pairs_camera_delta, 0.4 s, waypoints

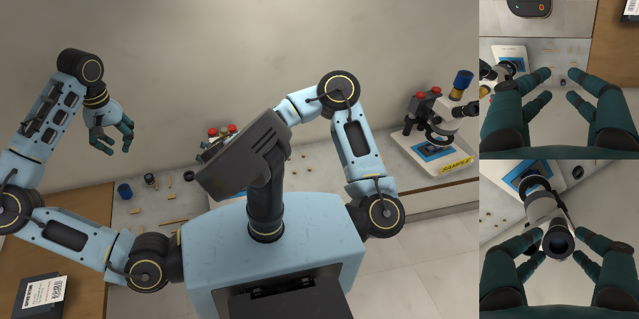R -63 -8 1009, -7 -4 100, -94 -32 -8, 39, tips 18 -27 130, 19 27 130, -19 27 131, -19 -27 131. L -305 -38 863, 8 68 73, -98 19 -7, 20, tips 18 18 131, 19 -18 131, -19 -18 131, -19 18 131. Base. Camera 1875, -8 -68 -73

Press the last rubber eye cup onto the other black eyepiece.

R: position x=+1 y=+1 z=-7 grip=+4 thumb thumb_x=+0 thumb_y=-2 thumb_z=+0 index index_x=+0 index_y=+2 index_z=+1 middle middle_x=+0 middle_y=+2 middle_z=+0 ring ring_x=+0 ring_y=-2 ring_z=+1 | L: position x=+0 y=+0 z=+0 grip=+1 thumb thumb_x=+0 thumb_y=+0 thumb_z=+0 index index_x=+0 index_y=+0 index_z=+0 middle middle_x=+0 middle_y=+0 middle_z=+0 ring ring_x=+0 ring_y=+0 ring_z=+0 | base forward=+0 left=+0 turn_left=+0.0
